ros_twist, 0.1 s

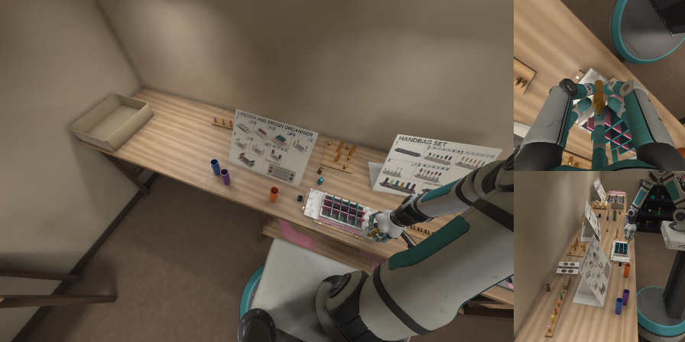R 402 -175 876, 0 0 -100, 21 98 0, 28, tips 0 -22 147, 21 -6 147, 13 18 147, -13 18 147, -21 -7 147. Base. Camera 8 212 1676, 52 20 -83, 36 -93 0

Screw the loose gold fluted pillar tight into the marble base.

twist: {linear: {x: -0.002, y: 0.004, z: -0.001}, angular: {x: -0.01, y: 0.04, z: 0.03}}
gripper: {position: 0.028}
thumb: {thumb_x: 0.000, thumb_y: 0.000, thumb_z: 0.000}
index: {index_x: 0.000, index_y: 0.000, index_z: 0.000}
middle: {middle_x: 0.000, middle_y: 0.000, middle_z: 0.000}
ring: {ring_x: 0.000, ring_y: 0.000, ring_z: 0.000}
little: {little_x: 0.000, little_y: 0.000, little_z: 0.000}
cmd_vel: {linear: {x: 0.000, y: 0.000}, angular: {z: 0.00}}
